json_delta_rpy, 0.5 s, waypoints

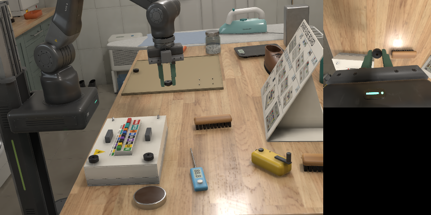R 510 -233 1003, 0 0 -100, 99 17 0, 25. Base. Camera 652 -1546 1460, -12 92 -38, 99 9 -10

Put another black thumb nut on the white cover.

{"arm": {"position": {"x": -24.5, "y": -88.5, "z": -14.5}, "rotation": {"roll": 0.2, "pitch": -0.1, "yaw": 29.4}, "grip": 0.00}, "base": {"forward": 0.0, "left": 0.1, "turn_left": 0.0}}
